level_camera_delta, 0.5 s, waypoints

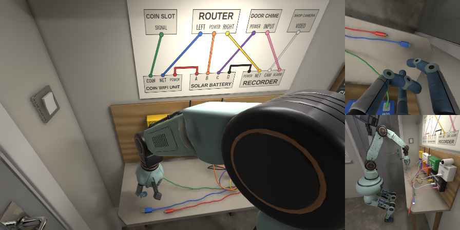R -89 562 330, -11 99 1, -98 -11 14, 28, tips 0 28 103, 17 10 146, -16 9 147. Base. Head -8 34. Camera 1428, 0 56 83, 100 0 0

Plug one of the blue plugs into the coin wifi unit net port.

R500525473501461494499t500500500i500500500m499500499 E500501
